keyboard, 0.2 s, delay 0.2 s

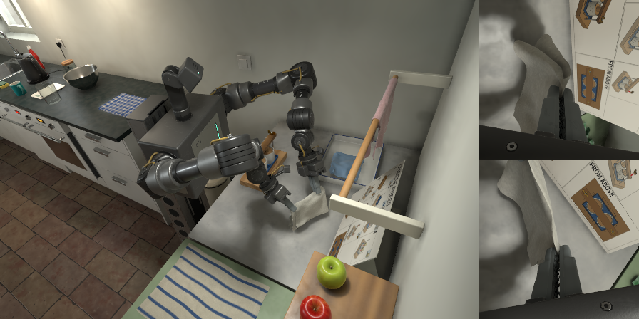R 70 873 686, 56 80 -21, 42 -49 -76, 4. L 175 872 758, 18 86 -47, 52 -49 -70, 3. Base. Camera 1026, -10 66 75, 99 14 0

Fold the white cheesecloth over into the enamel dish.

R> a4 f9 w7 i1 z2 L> a3 f8 w6 i1 z2
